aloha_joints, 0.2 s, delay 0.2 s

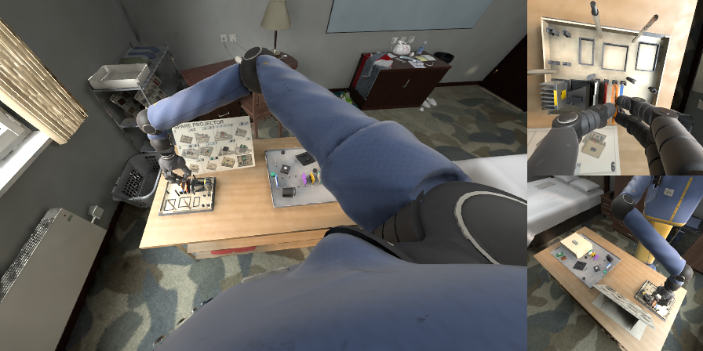R joints 89 7 -112 81 -63 1 92, 800 123 897, 3 7 -100, 30 95 8, 0, tips 0 -10 176, 15 11 178, -15 10 178. Torso joints 838. Base. Head -26 53. Camera 126 -35 1646, 54 -26 -80, -43 -90 0
[1.549, 0.119, -1.957, 1.408, -1.107, 0.020, 1.604, 0.00, 0.000, -0.010, 0.176, 0.015, 0.011, 0.178, -0.015, 0.010, 0.178, 0.838, 0.000, 0.000, 0.000, -0.446, 0.920]

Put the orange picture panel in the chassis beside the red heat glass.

[1.534, 0.124, -1.959, 1.404, -1.091, 0.008, 1.595, 0.00, 0.000, 0.001, 0.171, 0.015, 0.001, 0.174, -0.015, 0.000, 0.174, 0.838, 0.000, 0.000, 0.000, -0.445, 0.920]
